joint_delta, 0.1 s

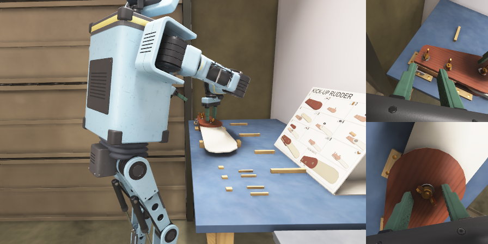R joints 79 11 -80 81 -111 92 155, 463 -7 75, 0 1 -100, -100 -6 0, 48. L joints 20 43 -18 134 -147 66 21, 451 215 168, 75 -35 -57, -42 -91 0, 35. Torso joints 507. Base. Camera -458 -888 348, 61 76 -23, 77 -63 -2

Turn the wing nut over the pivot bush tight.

R516500477498519486271500 B500500500
